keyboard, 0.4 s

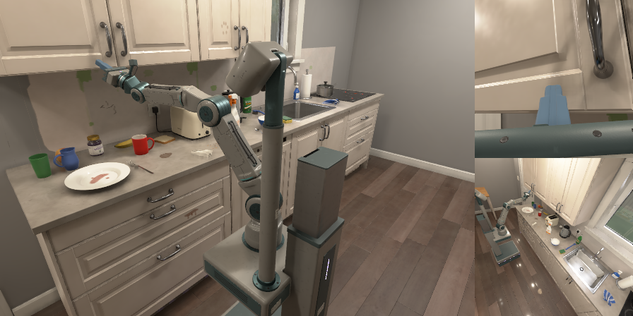R -570 90 1184, -82 -49 30, 35 0 94, 0. Base. Camera 1508, 0 40 91, 100 1 0

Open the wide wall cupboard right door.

> d53 f1 s26 j1 z35
